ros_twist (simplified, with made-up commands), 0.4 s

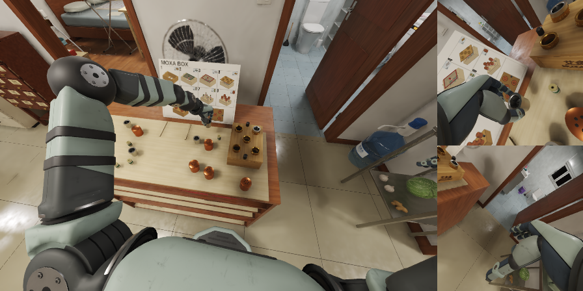R 345 -460 288, 1 -1 -100, 100 -4 1, 81, tips 13 -10 103, 18 89 104, 3 90 105, -11 90 102. L 619 161 102, 1 0 -100, -92 39 -1, 19, tips 12 -16 104, 13 -60 106, 5 -37 58, -9 -35 52. Base. Head 11 54. Camera 125 14 613, 57 11 -81, 19 -98 0

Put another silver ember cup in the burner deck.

right_twist: {linear: {x: 0.000, y: -0.002, z: -0.001}, angular: {x: 0.00, y: 0.00, z: 0.00}}
right_gripper: {position: 0.081}
right_thumb: {thumb_x: 0.000, thumb_y: 0.000, thumb_z: 0.000}
right_index: {index_x: 0.000, index_y: 0.000, index_z: 0.000}
right_middle: {middle_x: 0.000, middle_y: 0.000, middle_z: 0.000}
right_ring: {ring_x: 0.000, ring_y: 0.000, ring_z: 0.000}
left_twist: {linear: {x: -0.012, y: -0.224, z: 0.085}, angular: {x: 0.00, y: 0.00, z: 0.00}}
left_gripper: {position: 0.005}
left_thumb: {thumb_x: 0.000, thumb_y: 0.000, thumb_z: 0.000}
left_index: {index_x: 0.000, index_y: 0.000, index_z: 0.000}
left_middle: {middle_x: 0.000, middle_y: 0.000, middle_z: 0.000}
left_ring: {ring_x: 0.000, ring_y: 0.000, ring_z: 0.000}
cmd_vel: {linear: {x: 0.000, y: 0.000}, angular: {z: 0.000}}
head: {pan: 0.00, tilt: 0.00}
